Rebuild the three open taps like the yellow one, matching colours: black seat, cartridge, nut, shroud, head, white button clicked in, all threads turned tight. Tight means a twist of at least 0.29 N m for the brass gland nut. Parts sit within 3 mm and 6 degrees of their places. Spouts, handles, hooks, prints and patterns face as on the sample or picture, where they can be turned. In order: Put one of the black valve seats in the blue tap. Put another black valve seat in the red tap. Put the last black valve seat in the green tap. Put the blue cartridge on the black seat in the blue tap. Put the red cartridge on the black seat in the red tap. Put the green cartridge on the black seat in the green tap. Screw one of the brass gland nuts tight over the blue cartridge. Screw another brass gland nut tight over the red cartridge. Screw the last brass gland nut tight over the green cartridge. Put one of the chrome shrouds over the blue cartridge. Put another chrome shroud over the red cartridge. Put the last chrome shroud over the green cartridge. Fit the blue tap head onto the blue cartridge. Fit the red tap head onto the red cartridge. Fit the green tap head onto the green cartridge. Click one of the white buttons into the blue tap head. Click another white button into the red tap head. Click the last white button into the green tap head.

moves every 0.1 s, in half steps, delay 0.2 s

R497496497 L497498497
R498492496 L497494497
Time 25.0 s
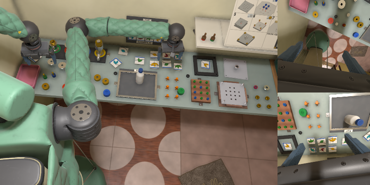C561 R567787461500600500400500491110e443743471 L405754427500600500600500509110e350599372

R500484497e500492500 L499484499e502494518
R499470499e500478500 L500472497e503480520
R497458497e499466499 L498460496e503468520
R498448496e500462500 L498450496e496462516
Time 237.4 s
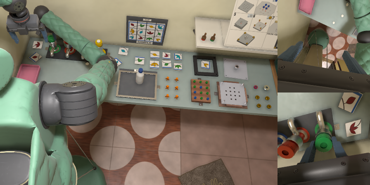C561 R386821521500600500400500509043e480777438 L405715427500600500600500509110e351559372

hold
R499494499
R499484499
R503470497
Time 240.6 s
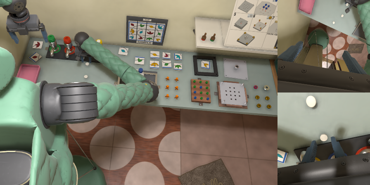C561 R443840490500600500400500508039e534783404 L405714427500600500600500509110e350559372

R499528499
R497522497
R497512497
R499504499
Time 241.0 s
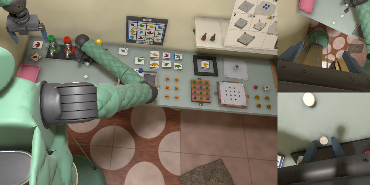C561 R443846490500600500400500508039e533784403 L405714427500600500600500509110e350559372

R499500499
hold
R497496497500500500474
hold
hold
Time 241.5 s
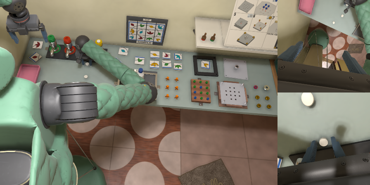C561 R443847490500600500400500508039e533785403 L405714427500600500600500509110e350559372

hold
hold
R499498499
hold
R499498499500500500490
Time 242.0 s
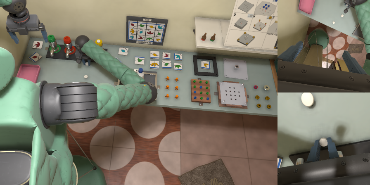C561 R442847490500600500400500508020e533785403 L405714427500600500600500509110e350559372

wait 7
R500484497
R499470499
R499446499
R496426502
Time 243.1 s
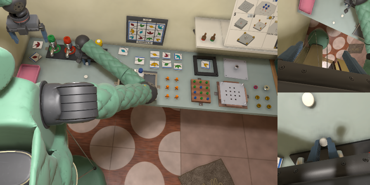C561 R443844491500600500400500508020e533784403 L405714427500600500600500509110e350559372

R496410513
R492406526
R490404540
R487412551e476470560
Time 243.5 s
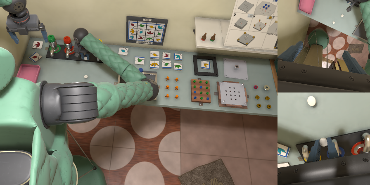C561 R442827493500600500400500508020e534780408 L405714427500600500600500509110e350559372

R484422563
R482438565
R483462564
R486482558
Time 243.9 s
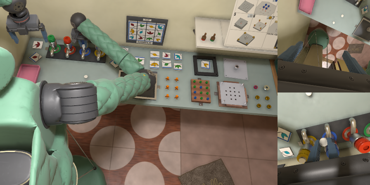C561 R439811508500600500400500508020e529775419 L405714427500600500600500509110e350559372

R490500543
R494504527
R495504511
hold
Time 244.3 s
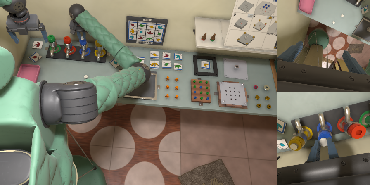C561 R437811516500600500400500508020e523773425 L405714427500600500600500509110e350558372

hold
hold
R499506499
R499516499
R498518496
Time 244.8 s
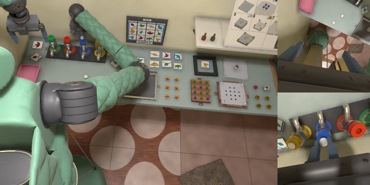C561 R437811516500600500400500508020e522773425 L405714427500600500600500509110e350558372

R498514496
R500510497
R499508499
R497508497
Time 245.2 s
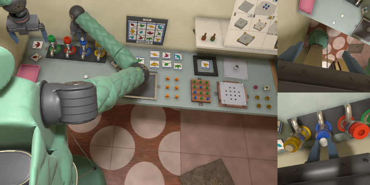C561 R437816516500600500400500508020e522775424 L405714427500600500600500509110e350558372

R497512497
R499518499
R499520499
R499522499
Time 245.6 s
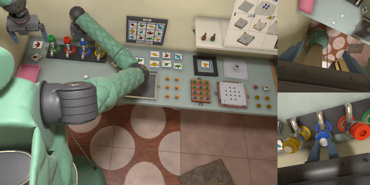C561 R437816516500600500400500508019e522775424 L405714426500600500600500509110e350558372

hold
hold
R497512497
R498504496
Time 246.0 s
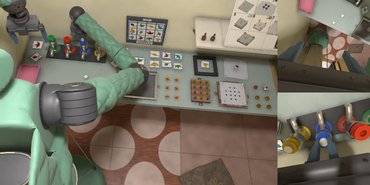C561 R437816516500600500400500508019e521775424 L405714426500600500600500509110e350559373

R497500497
R497498497500500500515
R497496497
hold
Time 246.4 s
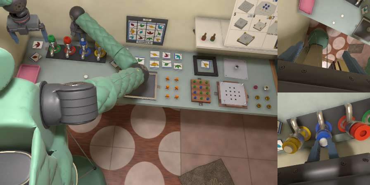C561 R437816516500600499400500508019e522775424 L405715427500600500600500509110e350559372

hold
R498494496
R500484494
R501474487
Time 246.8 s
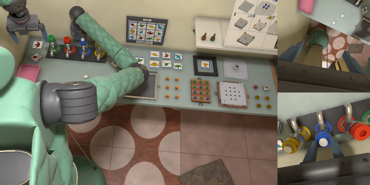C561 R437816516500600500400500508034e522775424 L405714427500600500600500509110e350558372

R502472469
R503480448
R507494426e533508468
R508508411500500500503e539512457
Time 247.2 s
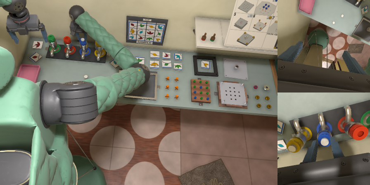C561 R438812512500600500400500508034e525775422 L405714427500600500600500509110e350558372

R509530409e536518448
R507550412500500500504e530522443
R507562412e528524441
R507564415
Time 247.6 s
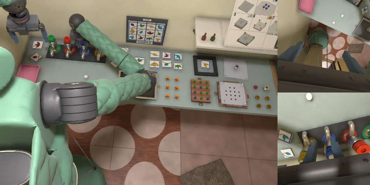C561 R440816495500600500400500508038e534778410 L405714427500600500600500509110e350558372

R508564416
R507560418
R507552429
R504542440
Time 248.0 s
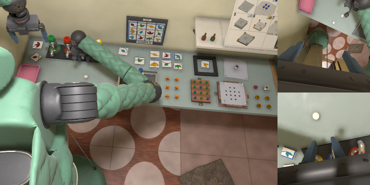C561 R441830477500600500400500508038e540782398 L405714427500600500600500509110e350559372

R502528458
R502518472
R501508484
hold
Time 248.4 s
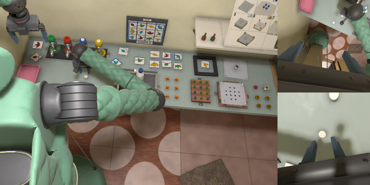C561 R442838466500600500400500508038e543784391 L405714427500600500600500509110e350559372

hold
hold
R499508499
R499520499
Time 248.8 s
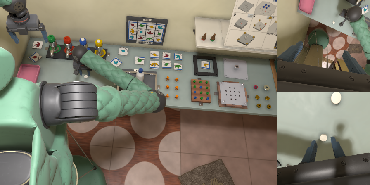C561 R442839465500600500400500508038e543784390 L405714427500600500600500509110e350559372

R499528499
R499526499
R499520499
R499514499
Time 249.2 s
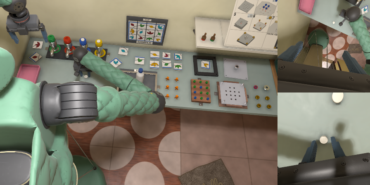C561 R443845465500600500400500508038e542785389 L405714427500600500600500509110e350559372

R499506499
hold
hold
R499496499500500500475
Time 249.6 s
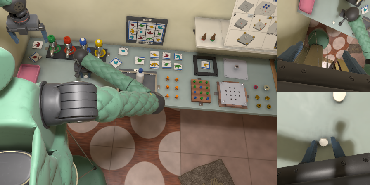C561 R443847466500600500400500508038e542786389 L405714427500600500600500509110e350559372

hold
R499498499
hold
hold
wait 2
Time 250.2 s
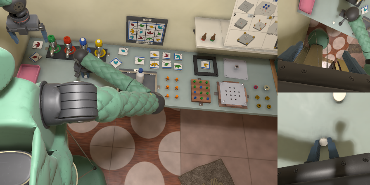C561 R442847466500600500400500508020e542786389 L405714427500600500600500509110e350559372

R497498497500500500490
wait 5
R499484499
R497468503
R490448513e496488527
R484432526
